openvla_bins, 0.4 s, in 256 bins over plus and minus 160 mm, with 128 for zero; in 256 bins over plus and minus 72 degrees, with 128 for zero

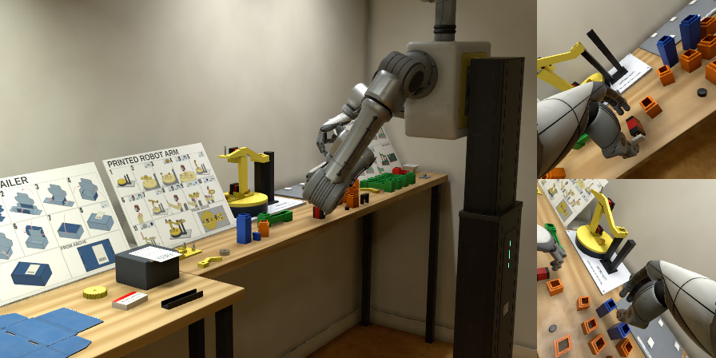R 230 -97 2582, 0 98 19, -99 -2 13, 22, tips 15 32 134, 26 70 136, 7 70 135, -11 44 71. L 179 72 2391, 1 98 19, 76 12 -63, 62, tips 12 -12 134, 25 -91 135, 7 -90 135, -11 -43 71. Base. Camera 604, 0 -98 -20

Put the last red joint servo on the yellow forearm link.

128 128 128 128 128 128 54 128 128 128 128 128 128 128 128 128 128 128 128 128 129 127 128 128 128 154 128 128 128 128 128 128 128 128 128 128 128 128 128 128 128
